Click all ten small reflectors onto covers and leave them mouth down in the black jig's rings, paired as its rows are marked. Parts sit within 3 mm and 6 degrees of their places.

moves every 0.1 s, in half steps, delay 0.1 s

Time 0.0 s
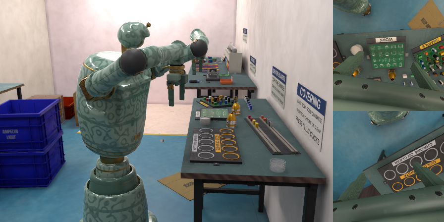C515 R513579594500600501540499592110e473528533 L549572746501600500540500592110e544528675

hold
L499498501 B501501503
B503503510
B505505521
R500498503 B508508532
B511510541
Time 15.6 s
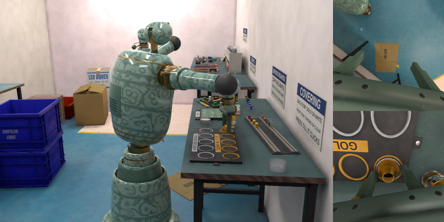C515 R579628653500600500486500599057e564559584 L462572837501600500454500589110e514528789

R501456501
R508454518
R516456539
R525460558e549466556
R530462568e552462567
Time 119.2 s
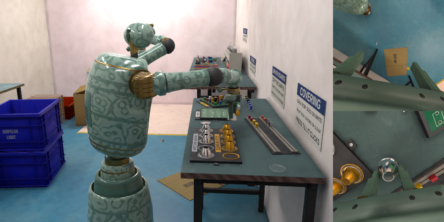C515 R592618677500600500551500586042e555553612 L459573798501600500467500594110e503529742

R513484395499510501500
R513494392499510501500
R511498393499512501500
R513498395499512501500
R513500395499510501500
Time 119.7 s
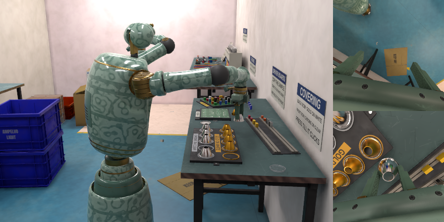C515 R596615648500600500560500580042e556550586 L459573798501600500467500594110e503529742

R511500393500510500500
R511498393500510500500
R513498395500510500500
R513500395499512501500
R514498393499512501500
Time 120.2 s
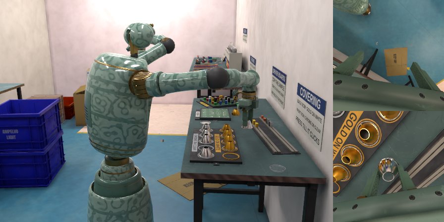C515 R599615619500600500567500574042e550550565 L459573798501600500467500594110e503529742

R513498395500510500500
R511500393500510500500
R511498396499510499500
R513498395497510500500
R514500396499510501500
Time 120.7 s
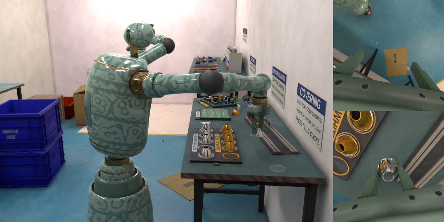C515 R603615590500600500574499567042e542551551 L459573798501600500467500594110e503529742

R514500396500512500500
R513498395499512499500
R511500393499510499500
R513508395500510500500
R514518399499510501500
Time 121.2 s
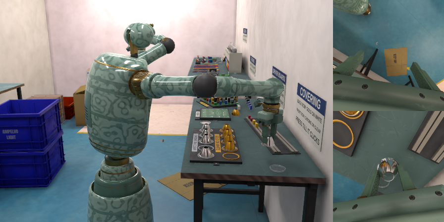C515 R607616561500600501581500559042e537554545 L459573798501600500467500594110e503529742

R509530419497510500500
R508540442499510499500
R504540466499508499500
R502534486499506499500
R500518497
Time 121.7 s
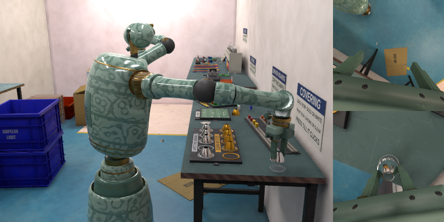C515 R610625544500600500586500552042e538558546 L459573798501600500467500594110e503529742

hold
hold
R500508500
R501518501
R501518501
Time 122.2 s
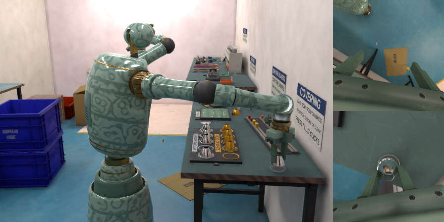C515 R610628544500600500586500551042e539560547 L459573798501600500467500594110e503529742

R500512500
R499508499
R499506499
R499504499
R500504500
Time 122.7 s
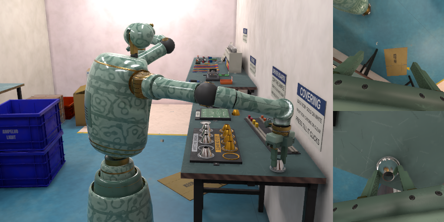C515 R610631544500600500586500551042e539561547 L459573798501600500467500594110e503529742

R500504500
R499506499
R497508500
R497514500
R499520499
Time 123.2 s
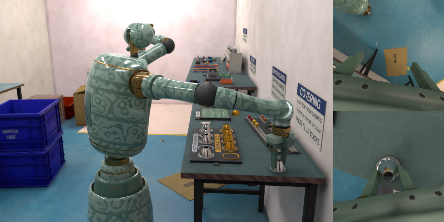C515 R610632544501600500586499551042e539561547 L459573798501600500467500594110e503529742

R499524499
R499530499
R499532499
R499532499
hold
